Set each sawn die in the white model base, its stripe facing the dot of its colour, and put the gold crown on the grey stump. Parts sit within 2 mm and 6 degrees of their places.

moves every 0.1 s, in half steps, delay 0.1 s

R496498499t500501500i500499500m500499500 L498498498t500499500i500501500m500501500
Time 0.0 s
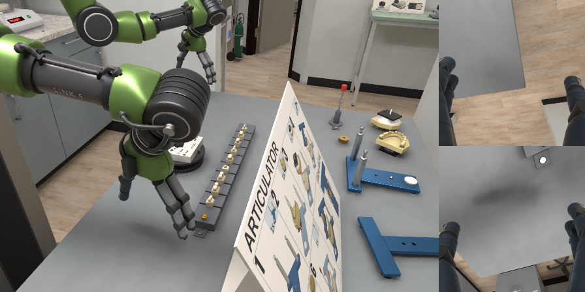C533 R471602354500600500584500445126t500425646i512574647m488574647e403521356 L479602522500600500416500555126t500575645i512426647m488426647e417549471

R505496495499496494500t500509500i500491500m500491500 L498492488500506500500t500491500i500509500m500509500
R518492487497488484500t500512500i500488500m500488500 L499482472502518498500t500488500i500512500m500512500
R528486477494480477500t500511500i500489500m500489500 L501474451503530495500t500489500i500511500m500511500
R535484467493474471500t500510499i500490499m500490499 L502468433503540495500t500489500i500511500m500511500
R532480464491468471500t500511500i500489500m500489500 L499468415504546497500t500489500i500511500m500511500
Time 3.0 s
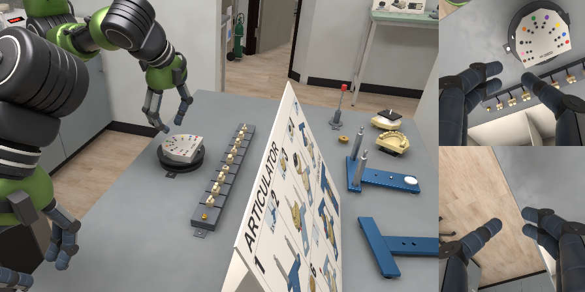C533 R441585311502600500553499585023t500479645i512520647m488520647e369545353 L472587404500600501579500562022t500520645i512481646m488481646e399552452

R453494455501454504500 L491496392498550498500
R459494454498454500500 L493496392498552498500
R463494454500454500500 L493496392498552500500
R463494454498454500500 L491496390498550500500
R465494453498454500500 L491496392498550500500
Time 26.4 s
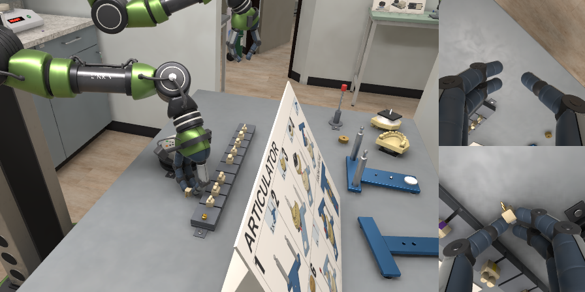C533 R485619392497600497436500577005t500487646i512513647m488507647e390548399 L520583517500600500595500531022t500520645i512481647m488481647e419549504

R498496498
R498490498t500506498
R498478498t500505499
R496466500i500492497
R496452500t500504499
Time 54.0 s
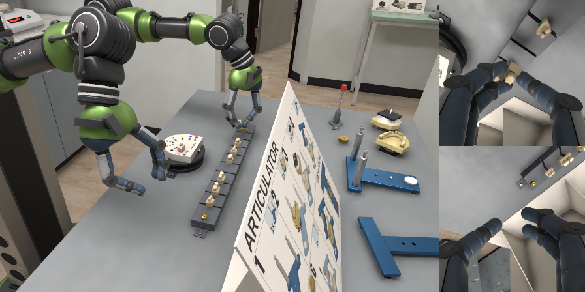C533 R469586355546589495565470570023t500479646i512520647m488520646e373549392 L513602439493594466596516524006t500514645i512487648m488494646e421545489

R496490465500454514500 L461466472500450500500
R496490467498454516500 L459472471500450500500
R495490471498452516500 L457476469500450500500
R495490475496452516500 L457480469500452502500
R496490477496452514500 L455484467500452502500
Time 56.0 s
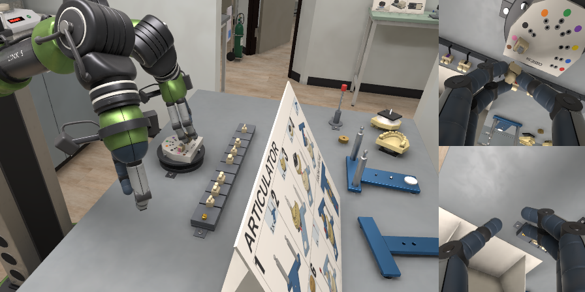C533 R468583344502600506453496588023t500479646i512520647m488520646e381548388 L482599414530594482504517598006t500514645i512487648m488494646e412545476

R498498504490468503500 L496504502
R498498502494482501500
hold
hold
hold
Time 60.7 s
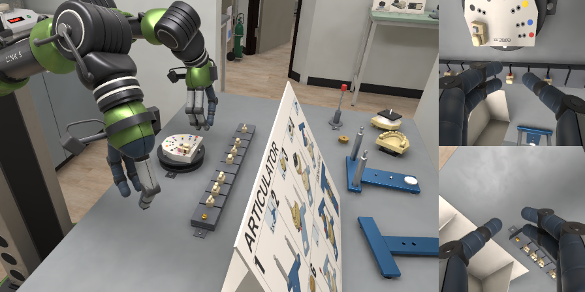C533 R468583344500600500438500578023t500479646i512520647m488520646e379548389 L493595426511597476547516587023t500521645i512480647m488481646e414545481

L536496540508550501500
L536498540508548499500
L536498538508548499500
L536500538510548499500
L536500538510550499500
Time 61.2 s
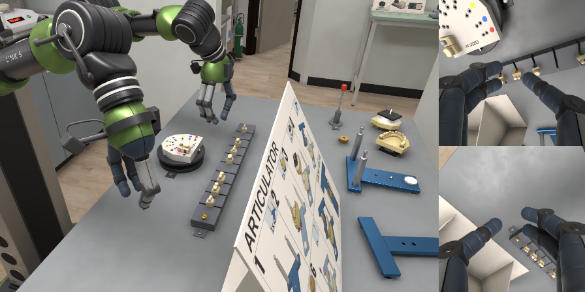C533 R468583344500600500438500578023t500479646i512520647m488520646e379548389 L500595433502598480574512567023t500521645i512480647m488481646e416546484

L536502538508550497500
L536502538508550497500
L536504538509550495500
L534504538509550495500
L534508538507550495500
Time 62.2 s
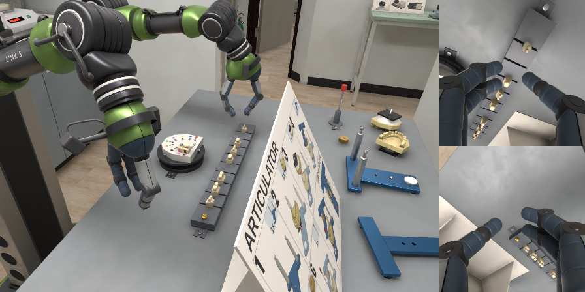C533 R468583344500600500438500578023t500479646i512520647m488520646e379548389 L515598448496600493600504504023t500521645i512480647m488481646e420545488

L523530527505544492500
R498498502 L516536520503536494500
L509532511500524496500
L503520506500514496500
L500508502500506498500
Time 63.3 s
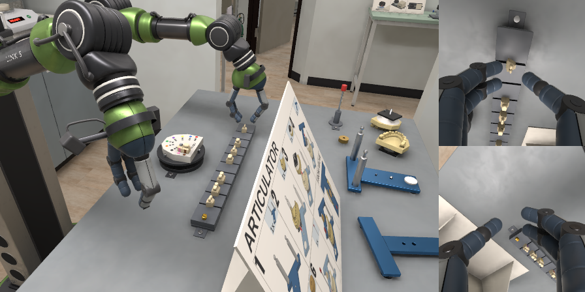C533 R468583345500600500438500578023t500479646i512520647m488520646e379548389 L519607452499600497597500476023t500521645i512480647m488481646e422545490

L498540500
L498530500
L498522500
hold
L498506502
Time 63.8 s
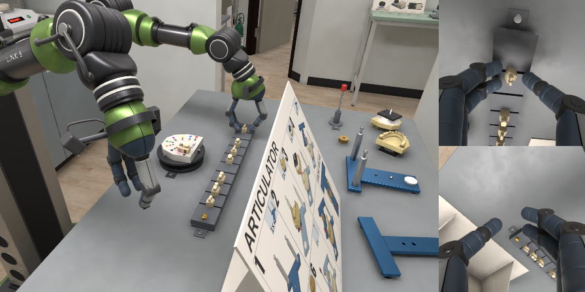C533 R468583344500600500438500578023t500479646i512520647m488520646e379548389 L519614452499600497597500475023t500521645i512480647m488481646e423545490

hold
L498500502t500496500i500505500m500503500
Lt500495500m500504500
Lt500495500i500505500
Lt500495500i500506500m500504500
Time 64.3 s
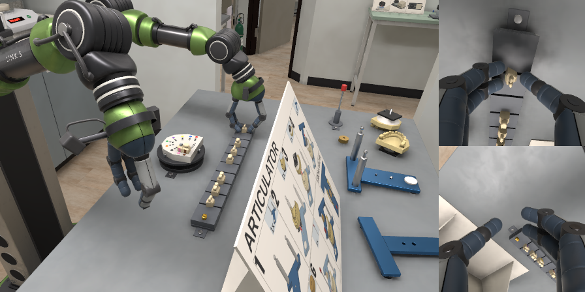C533 R468583345500600500438500578023t500479646i512520647m488520646e379548389 L519614452499600497597500475016t500518645i512484647m488484646e423545490

Lt500495500i500505500m500504500
Lt500495500i500505500m500504500
Lt500499500i500501500m500504501
Lt500498499i500502499m500501500
Lt500495498i500505498m500503499
Lt500493497m500503498
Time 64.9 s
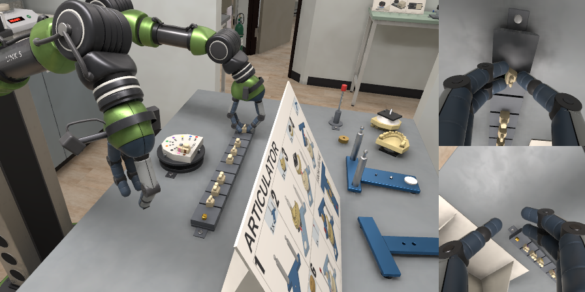C533 R468583345500600500438500578023t500479646i512520647m488520646e379548389 L519614452499600497597500475009t500514646i512488647m488487647e423545490

L498498500i500506498m500504498
L498488500
L496474498498498500500
L490456495498496500500
L483442490
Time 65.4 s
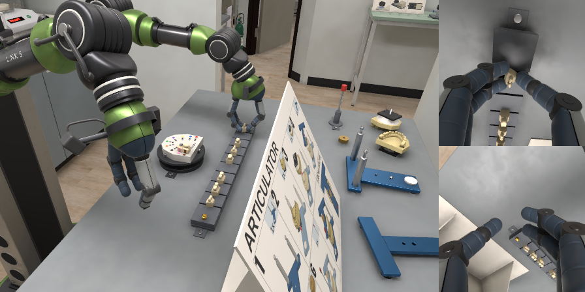C533 R468583345500600500438500578023t500479646i512520647m488520646e379548389 L519612452499600496597500476007t500513645i512488647m488487646e422545490

L464432482500500500500
L443428472502504500500
L418434461
L403446449
L393460444
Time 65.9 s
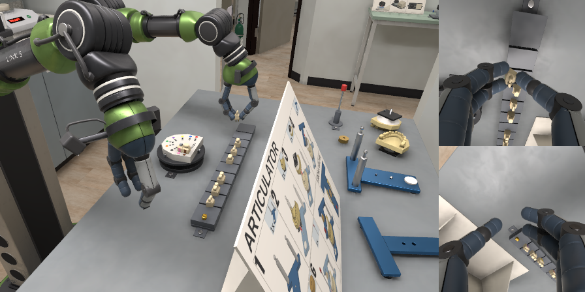C533 R468583345500600500438500578023t500479646i512520647m488520646e379548389 L511600448499600496597500475007t500513645i512488647m488487646e416547491

L388472441
L386480439
L386488439
L388496439
L391504444
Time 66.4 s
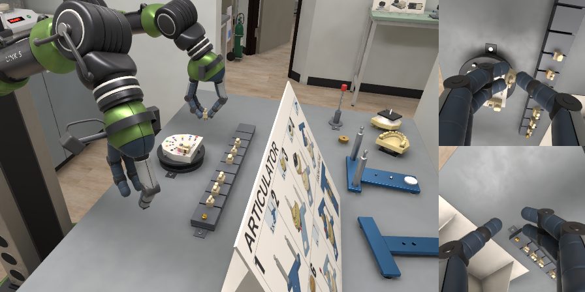C533 R468583344500600500438500578023t500479646i512520647m488520646e379548389 L487594434499600497597500475007t500513645i512488647m488487646e402549494

L407512452
L426516462
L448524474
L469528487
L485522494
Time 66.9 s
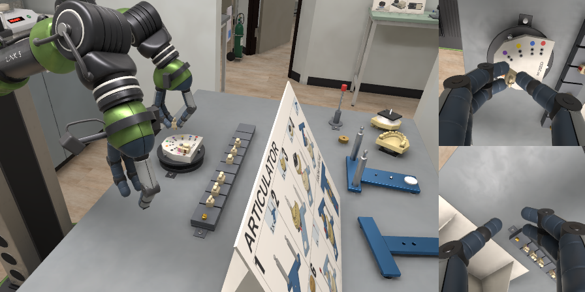C533 R468583344500600500438500578023t500479646i512520647m488520646e379548389 L472597426499600497597500475007t500513645i512488647m488487646e398550496

L492512499
hold
hold
hold
L500500502500498500500
L500504500504492504500
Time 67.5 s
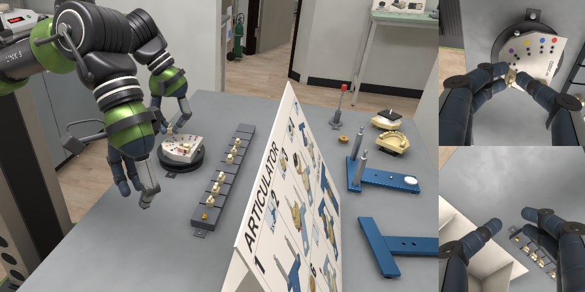C533 R468583344500600500438500578023t500479646i512520647m488520646e379548389 L470600425499600497597500475007t500513645i512488647m488487646e397550497

L502508500505486509500
L502510500505486509500
L502512500
L498512502
L498512502
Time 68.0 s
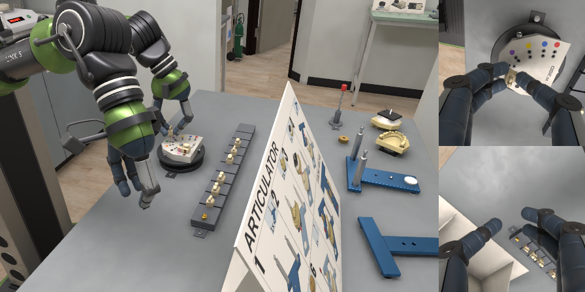C533 R468583344500600500438500578023t500479646i512520647m488520646e379548389 L470601425495600499598505482007t500513645i512488647m488487646e399550494

L498512502t500495499m500505498
L498512502
L498512502
L498512500
L498512500
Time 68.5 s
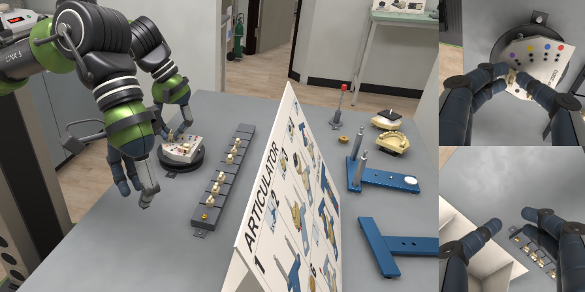C533 R468583344500600500438500578023t500479646i512520647m488520646e379548389 L470604425495600499598505482007t500513646i512489647m488488646e399550494

L498514502
L498510502
hold
hold
Lt500495498i500504498m500504498
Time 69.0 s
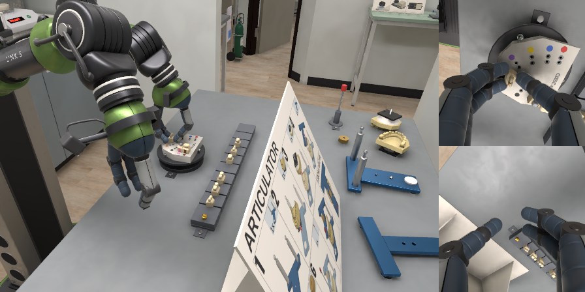C533 R468583344500600500438500578023t500479646i512520647m488520646e379548389 L470606425495600499598505482007t500513646i512489647m488488646e399550494

Lt500498499i500502499m500502499
Lt500501500i500499500m500499500
Lt500502500i500498500m500498500
Lt500504500i500497500m500497500
Lt500505500i500496500m500496500
Lt500508500i500494500m500494500
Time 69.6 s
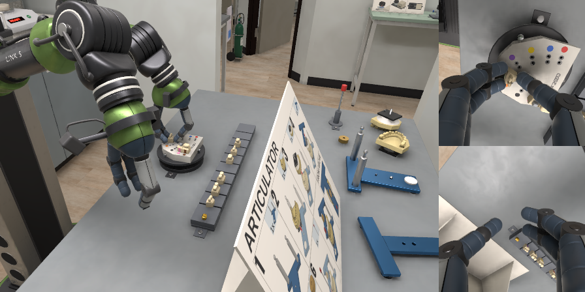C533 R468583344500600500438500578023t500479646i512520647m488520646e379548389 L470606425495600499598505482011t500514645i512486647m488485646e399550494

Lt500508500m500496500
hold
Lt500505501
hold
L500490502
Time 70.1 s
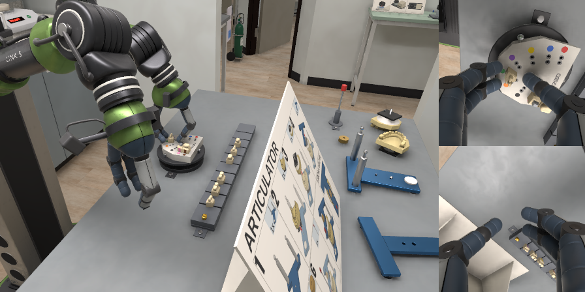C533 R468583344500600500438500578023t500479646i512520647m488520646e379548389 L470606425495600499598505482024t500522645i512481647m488481646e399550494

L502476502t500502501
L514458502t500499500
L530446499500502498500t500497500
L559446498500504498500
L587456497500506496500
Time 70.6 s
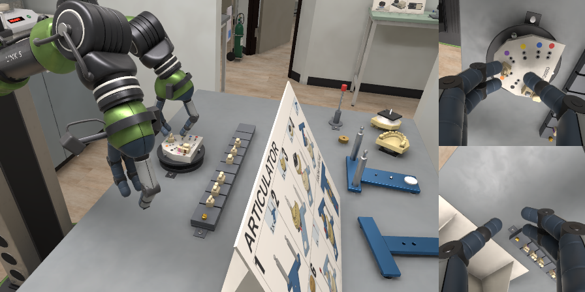C533 R468583344500600500438500578023t500479646i512520647m488520646e379548389 L473600425495600499598505482024t500522646i512480647m488481646e400550493

L609472498500508496500
L621486497500510496500
L623500497501510494500
L621512497501510494500
L605526497501508494500
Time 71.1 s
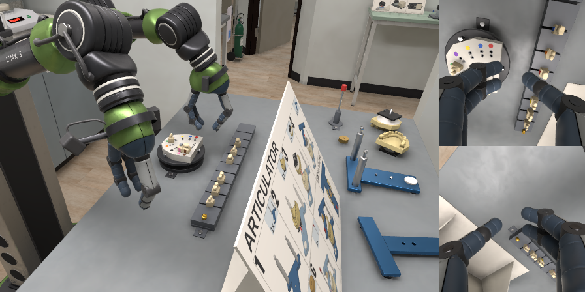C533 R468583344500600500438500578023t500479646i512520647m488520646e379548389 L496596424497600500597503476023t500521646i512480647m488481646e412547485

L585536499501508494500
L556540500
L530542501
L512532501498502498500
hold
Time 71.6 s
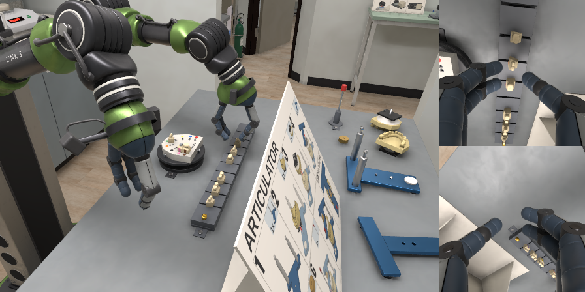C533 R468583344500600500438500578023t500479646i512520647m488520646e379548389 L510604424500600501596501472023t500521646i512480647m488481646e423542479

hold
hold
L498500502
hold
L498504502
L498520502
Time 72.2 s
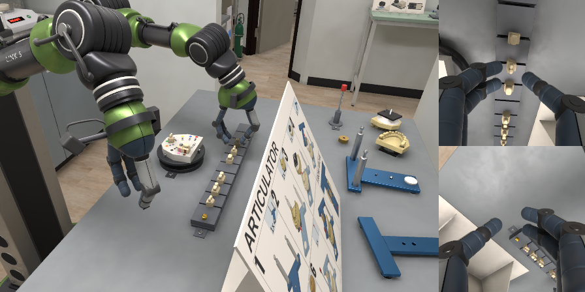C533 R468583344500600500438500578023t500479646i512520647m488520646e379548389 L510605423500600500596500472023t500521646i512480647m488481646e423542479

L498534502
L498542502
L500538500
L498530502
L498520502
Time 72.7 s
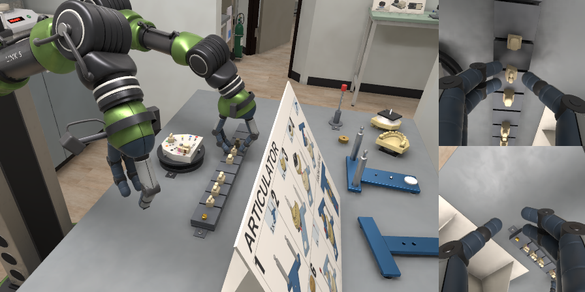C533 R468583344500600500438500578023t500479646i512520647m488520646e379548389 L510613423500600500596500472023t500521646i512480647m488481646e424542479

L498510502
hold
hold
Lt500494500i500506500m500504501
hold
Lt500494500i500506500m500505500
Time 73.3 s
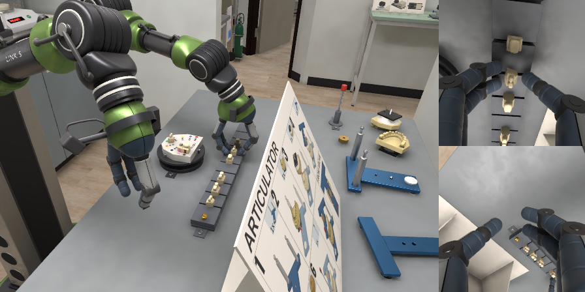C533 R468583344500600500438500578023t500479646i512520647m488520646e379548389 L510614423500600500596500472021t500520646i512481647m488481646e424542478

Lt500494500i500506500m500506500
Lt500494500i500506500m500506500
Lt500499500i500501500m500503500
Lt500496498i500503498m500503498
Lt500493496i500505497m500505497
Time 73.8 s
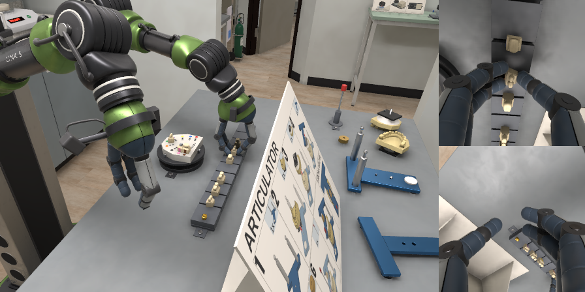C533 R468583344500600500438500578023t500479646i512520647m488520646e379548389 L510614423500600500596500472010t500514647i512487648m488486648e424542478

L498496502t500493497m500504498
L498484502t500493497i500506498m500505498
L496466502500498500500t500494498
L492446501500494500500
L480432500500486500500
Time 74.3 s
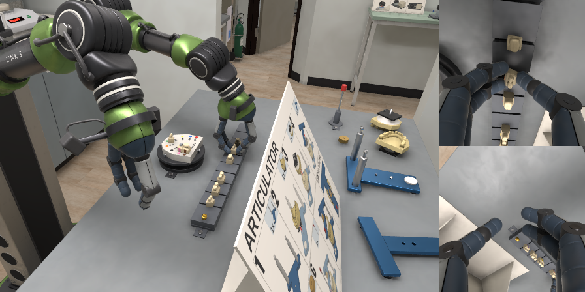C533 R468583344500600500438500578023t500479646i512520647m488520646e379548389 L510611423500600500596500472009t500513645i512487647m488486647e423542479

L460426500500474500500
L440428499500462500500
L422440499500454500500
L408454498500450500500
L400466497502450500500
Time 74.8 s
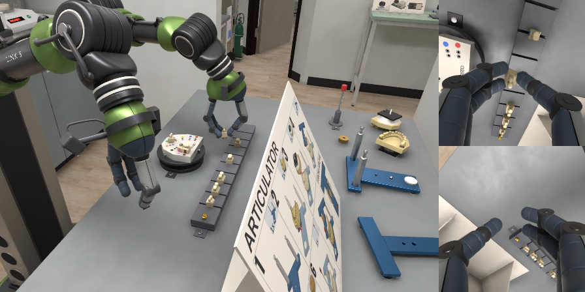C533 R468583344500600500438499578023t500479646i512520647m488520646e379548389 L502599423500600500599500490009t500513645i512487647m488486647e418544481

L398476497502450500500
L396488499502450502500
L398498499500450502500
L404508498500452502500
L418518499500458500500
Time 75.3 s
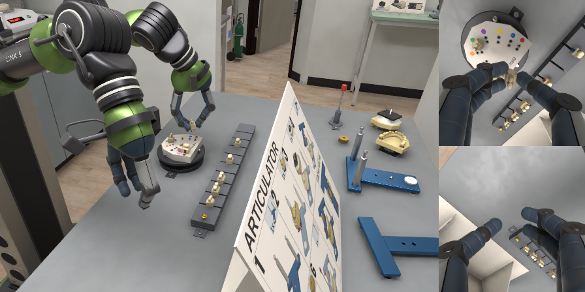C533 R468583344500600500438500578023t500479646i512520647m488520646e379548389 L482594422500600500597500524009t500513645i512487647m488486647e408547483

L442526500502470500500
L466530500502482500500
L484522500
L492512501500496502500
hold
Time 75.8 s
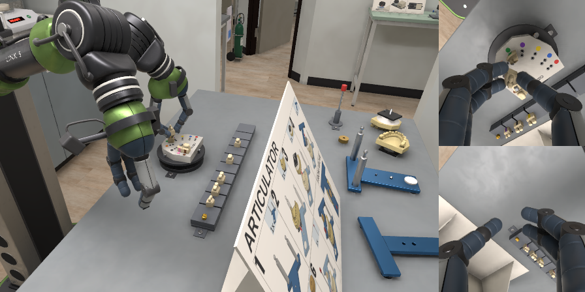C533 R468583344500600500438500578023t500479646i512520647m488520646e379548389 L471599422501600501590499543009t500513645i512487647m488486647e405548484

L498500502
hold
hold
L500502502500498502500
L500506504497492506500
L500510504497490506500
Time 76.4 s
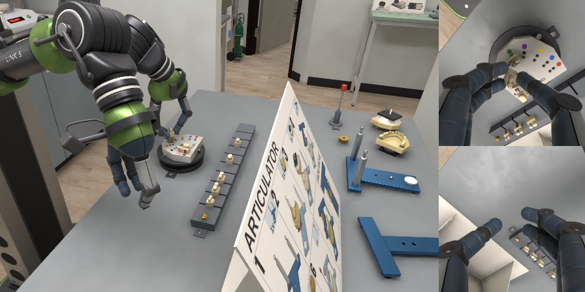C533 R468583344500600500438500578023t500479646i512520647m488520646e379548389 L471600422499600500589501545009t500513645i512487647m488486647e405548484

L500514504
L498514502
L498512502
L498512502
L498512502
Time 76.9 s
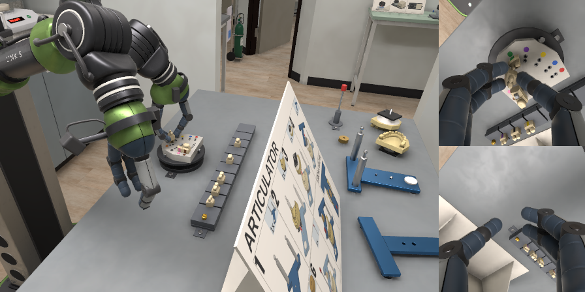C533 R468583344500600500438500578023t500479646i512520647m488520646e379548389 L471603422497600499588503548009t500513645i512487647m488486647e406548484

L498512502
L498512502
L500512502
L500512502
L500510502
